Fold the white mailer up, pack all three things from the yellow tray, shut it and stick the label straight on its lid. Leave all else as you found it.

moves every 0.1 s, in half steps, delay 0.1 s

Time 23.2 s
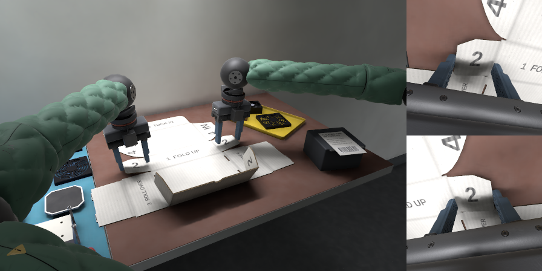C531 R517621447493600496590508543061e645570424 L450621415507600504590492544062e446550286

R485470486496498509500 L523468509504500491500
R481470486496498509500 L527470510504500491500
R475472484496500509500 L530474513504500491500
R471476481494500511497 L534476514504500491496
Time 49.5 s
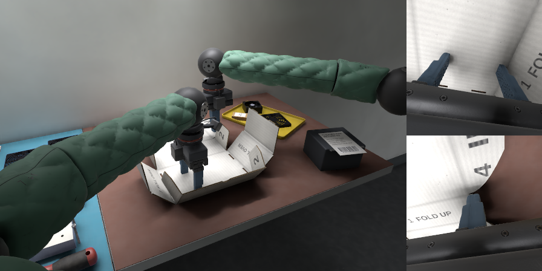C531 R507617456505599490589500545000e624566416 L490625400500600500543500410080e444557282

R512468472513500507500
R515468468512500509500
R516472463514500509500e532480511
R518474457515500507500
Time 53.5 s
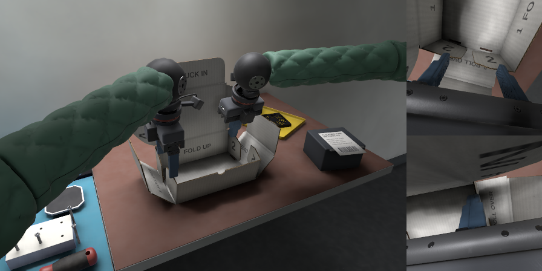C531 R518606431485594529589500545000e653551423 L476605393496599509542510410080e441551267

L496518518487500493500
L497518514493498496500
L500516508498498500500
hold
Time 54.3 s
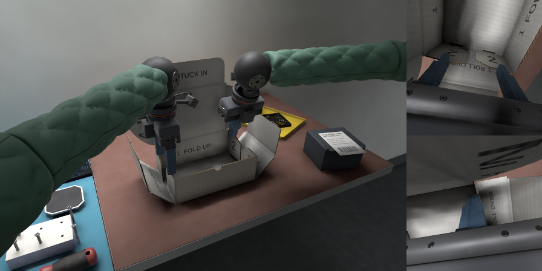C531 R518604431485595529589500545000e653551423 L474607396500600501542501409080e442552274

R539416508476498509500e539500508
R570448519471498510500e570516515
R591484524471498510500e590538520
R603502526471498510500e596552519
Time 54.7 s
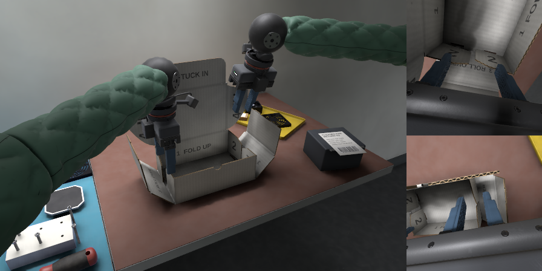C531 R527587433479597513588513545030e664548425 L474607396499600501542501409075e442551274

R599508526471498510500e593556514
R572538518473498511500e567566511
R543564509476498509500
R520546504485500505500
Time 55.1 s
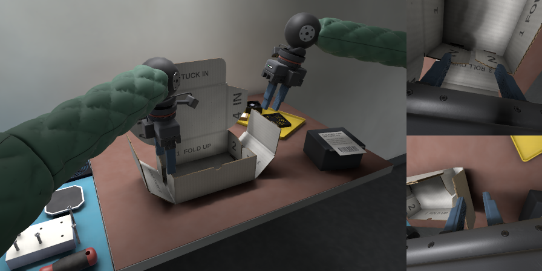C531 R546591439471595492586529542030e686560428 L474607396499600501543501409075e442552273

R508516502494500501500
hold
hold
R474500486500500500514
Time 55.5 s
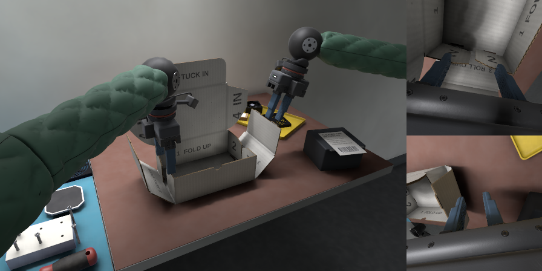C531 R549598439469594485585534540030e689566428 L474607396500600501543501409075e442552273

R447504472500500500529
R432508465e428504501
R433506467500500500530e427498498
R433504467
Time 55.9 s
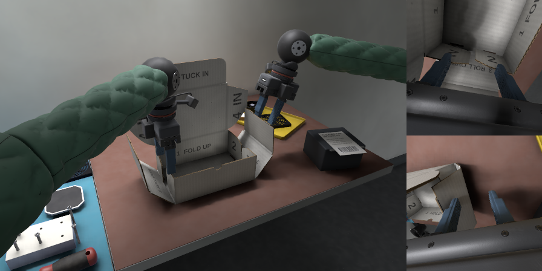C531 R539599434470594485585534540059e680566428 L474607396500600501542501409075e442552273

R430508464
R428522464
R430536466504502499500e422516491
R454536478516502493500e435496490
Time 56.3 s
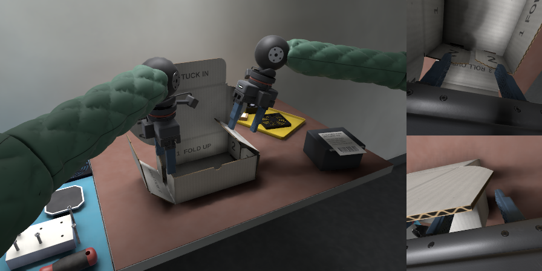C531 R523602427470594485585534540068e665566427 L474607396500600501542501409075e442552273

R480530488528504486497e452472487
R497530495535506481500e454462486
R502528498539504480494
R508524502536504483500
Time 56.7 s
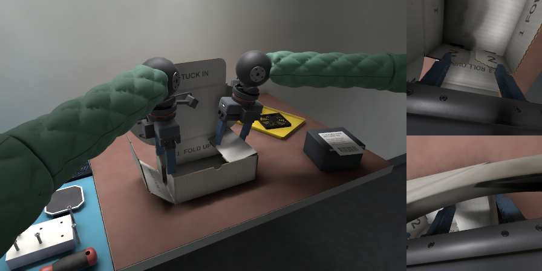C531 R516610424479598503589518542065e654560425 L474607396500600501542501409075e442552273

R510526502535504489494
R512528503529502498500
R514528503525500507490
R515526505524500511500
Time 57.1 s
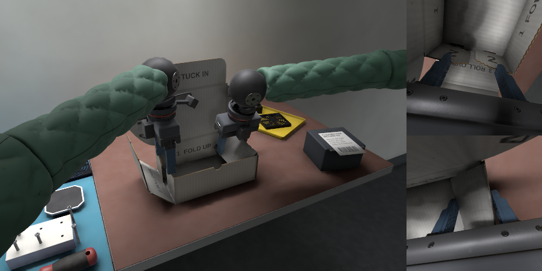C531 R517616424487595529591500542056e650554423 L474607396500600501542501409075e442552274

R517522506523500509487e512500503
R517512506513500505500
R521506509504500501490
R519506508500500500475
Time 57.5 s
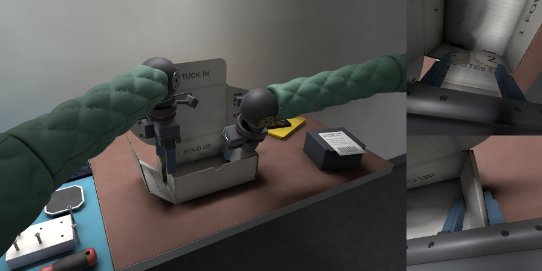C531 R520620425480588542591500542034e654553424 L474607396500600501542501409075e442552274

R511506506
hold
hold
hold
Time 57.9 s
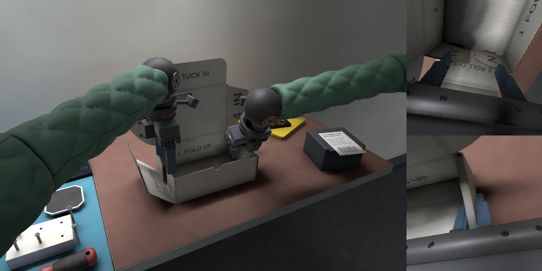C531 R522620426481588542591500542009e656554424 L474607396500600501542501409075e442552274

R502510500
R502516500
R502520500500500500496
R500526500500500500497
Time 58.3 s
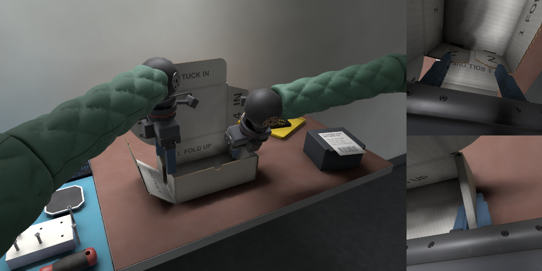C531 R522621426480588543591500542009e656554424 L474607396500600501542501409075e442552274

R500532500
R500536500498500500513
hold
R502528502
